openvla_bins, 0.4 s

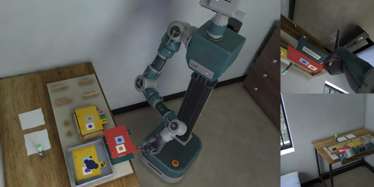R -6 273 1308, -93 29 -21, 0 60 80, 0, tips 16 41 124, 23 52 126, 7 52 124, -10 42 56, -22 41 52. Base. Camera 2010, 10 -63 -77

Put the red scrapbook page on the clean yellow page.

87 96 143 132 129 130 0 128 128 128 128 128 128 128 128 128 128 128 128 128 128 128 128 128 128
